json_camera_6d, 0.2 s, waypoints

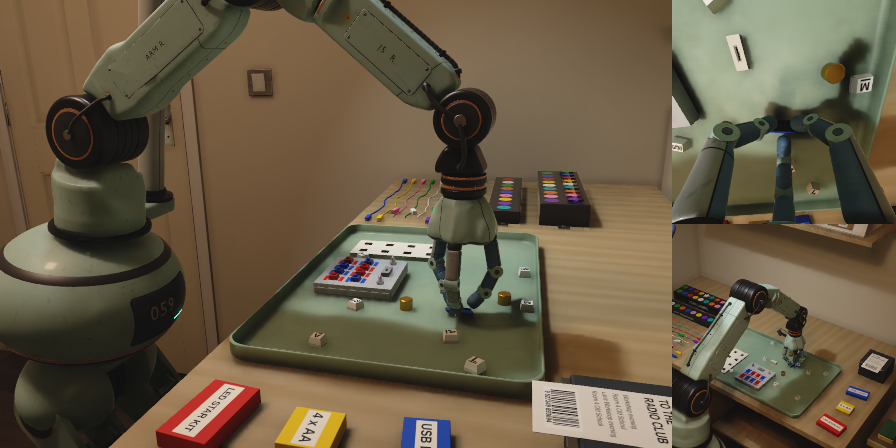R 175 105 800, 3 96 27, 55 21 -81, 19, tips 0 -18 147, 15 9 147, -15 9 147. Base. Camera 352, -4 -96 -27
{"arm": {"position": [0.175, 0.105, 0.800], "rotation": [0.833, -0.177, 0.525, 0.553, 0.208, -0.807], "gripper": 0.019, "thumb": [0.000, -0.018, 0.147], "index": [0.015, 0.009, 0.147], "middle": [-0.015, 0.009, 0.147]}, "base": [0.000, 0.000, 0.000]}

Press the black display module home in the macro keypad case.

{"arm": {"position": [0.173, 0.099, 0.796], "rotation": [0.832, -0.177, 0.525, 0.553, 0.207, -0.807], "gripper": 0.025, "thumb": [0.000, -0.023, 0.147], "index": [0.020, 0.012, 0.147], "middle": [-0.020, 0.012, 0.147]}, "base": [0.000, 0.000, 0.000]}
